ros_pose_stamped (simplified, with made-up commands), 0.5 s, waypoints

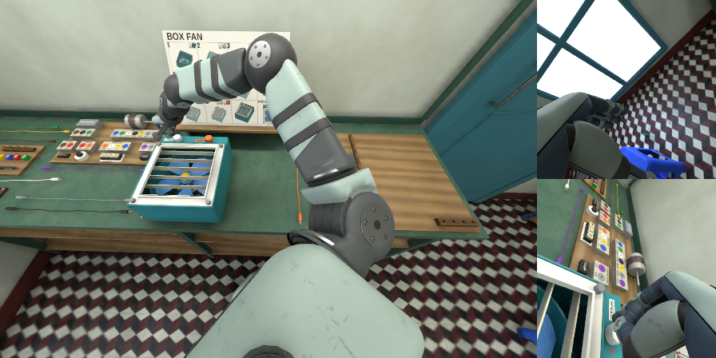R 672 -166 180, 10 2 -100, 98 17 10, 0, tips 20 39 69, 14 45 106, 5 37 65, -8 34 59. L 141 590 168, 0 0 -100, -63 -78 0, 81, tips 13 10 103, 18 -89 104, 3 -89 105, -11 -90 102. Base. Head -48 57. Camera 101 -50 639, 36 -40 -84, -74 -68 0
right_pose: {position: {x: 0.6716, y: -0.1658, z: 0.1796}, orientation: {x: 0.641, y: 0.766, z: 0.039, w: 0.030}}
right_gripper: {position: 0.0000}
right_thumb: {thumb_x: 0.0199, thumb_y: 0.0388, thumb_z: 0.0692}
right_index: {index_x: 0.0139, index_y: 0.0449, index_z: 0.1060}
right_middle: {middle_x: 0.0048, middle_y: 0.0366, middle_z: 0.0651}
right_ring: {ring_x: -0.0081, ring_y: 0.0337, ring_z: 0.0591}
left_pose: {position: {x: 0.1409, y: 0.5898, z: 0.1683}, orientation: {x: 0.943, y: -0.333, z: 0.001, w: 0.001}}
left_gripper: {position: 0.0806}
left_thumb: {thumb_x: 0.0126, thumb_y: 0.0103, thumb_z: 0.1033}
left_index: {index_x: 0.0177, index_y: -0.0890, index_z: 0.1043}
left_middle: {middle_x: 0.0034, middle_y: -0.0895, middle_z: 0.1053}
left_ring: {ring_x: -0.0106, ring_y: -0.0901, ring_z: 0.1021}
base: {forward: 0.0000, left: 0.0000, turn_left: 0.000}
head: {pan: -0.829, tilt: 0.998}

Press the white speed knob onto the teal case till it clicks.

right_pose: {position: {x: 0.6937, y: -0.1924, z: 0.1785}, orientation: {x: 0.635, y: 0.770, z: 0.045, w: 0.034}}
right_thumb: {thumb_x: 0.0174, thumb_y: 0.0375, thumb_z: 0.0680}
right_index: {index_x: 0.0146, index_y: 0.0403, index_z: 0.1045}
right_middle: {middle_x: 0.0048, middle_y: 0.0361, middle_z: 0.0621}
right_ring: {ring_x: -0.0083, ring_y: 0.0331, ring_z: 0.0560}
left_pose: {position: {x: 0.1406, y: 0.5901, z: 0.1682}, orientation: {x: 0.943, y: -0.333, z: 0.000, w: 0.001}}
base: {forward: -0.0001, left: 0.0000, turn_left: 0.000}
